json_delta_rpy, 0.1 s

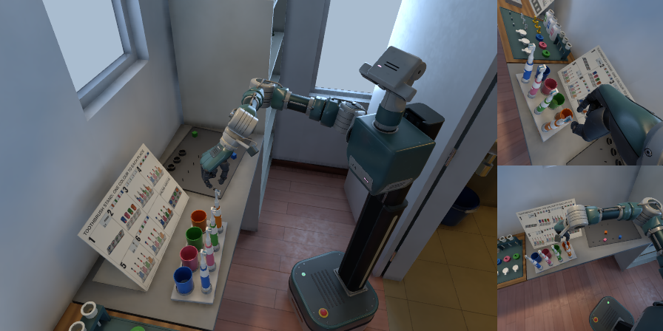R 590 -85 265, -1 -1 -100, 99 14 -1, 11, tips 15 28 124, 15 65 126, 6 43 74, -10 40 66, -21 39 60. Base. Camera 749 643 1002, -26 -70 -66, -94 33 2

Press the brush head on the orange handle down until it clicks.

{"arm": {"position": {"x": 0.9, "y": -0.1, "z": -1.2}, "rotation": {"roll": 0.2, "pitch": 0.0, "yaw": 1.6}}}
